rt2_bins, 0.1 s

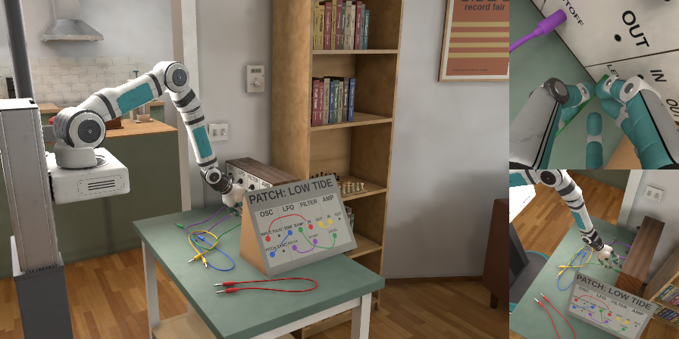R 703 149 96, 67 3 -74, 3 -100 -1, 22, tips 0 -14 147, 15 -5 147, 10 13 147, -15 22 147, -25 -8 147. Base. Camera -113 -1311 735, 48 83 -27, 86 -50 -1

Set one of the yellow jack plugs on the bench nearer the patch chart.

0 124 129 129 121 135 139 221 128 128 128 128 128 128 128 128 128 128 128 128 128 128 128 128 128 128
